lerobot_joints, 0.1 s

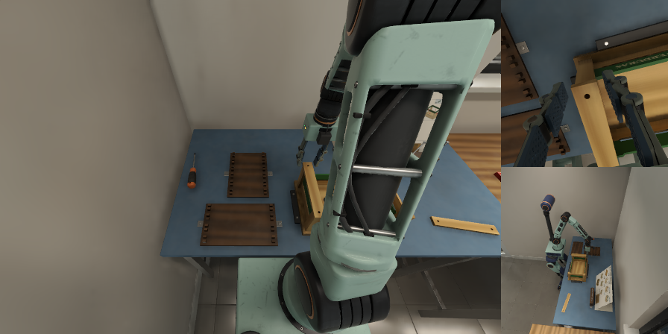R joints -9 20 -23 118 12 46 -21, 431 -75 156, -2 1 -100, 0 -100 -1, 50. Torso joints 367. Base. Head 0 53. Camera -5 135 688, 61 0 -79, 0 -100 0
{"j1.pos": -9.3, "j2.pos": 19.9, "j3.pos": -23.4, "j4.pos": 117.5, "j5.pos": 11.5, "j6.pos": 46.1, "j7.pos": -20.9, "grip.pos": 36, "t1.pos": 367.5, "forward.pos": 0.0, "left.pos": 0.0, "turn_left.pos": 0.0, "pan.pos": 0.0, "tilt.pos": 52.6}

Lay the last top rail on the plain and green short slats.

{"j1.pos": -9.6, "j2.pos": 18.1, "j3.pos": -23.9, "j4.pos": 116.8, "j5.pos": 10.4, "j6.pos": 48.4, "j7.pos": -20.3, "grip.pos": 36, "t1.pos": 367.5, "forward.pos": -0.2, "left.pos": -0.1, "turn_left.pos": 0.0, "pan.pos": 0.1, "tilt.pos": 52.6}
